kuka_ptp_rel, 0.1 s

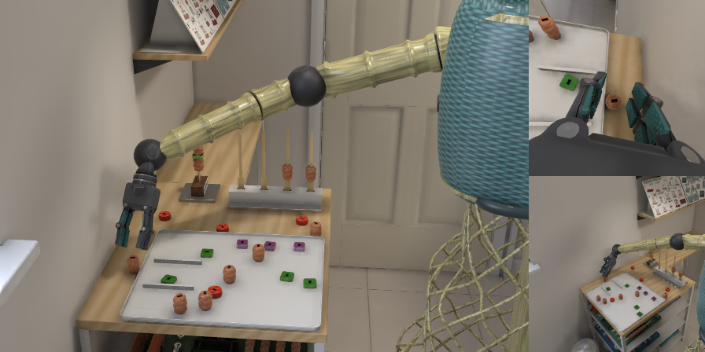R joints 73 -3 87 39 114 51 -59, 933 275 97, 2 62 -79, 100 -5 -1, 46. Torso joints 826. Base. Camera 213 1756 1049, 22 -88 -43, -97 -24 0

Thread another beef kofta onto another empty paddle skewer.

PTP_REL {A1 -0.02, A2 -0.10, A3 0.01, A4 -0.15, A5 0.01, A6 0.01, A7 -0.06}
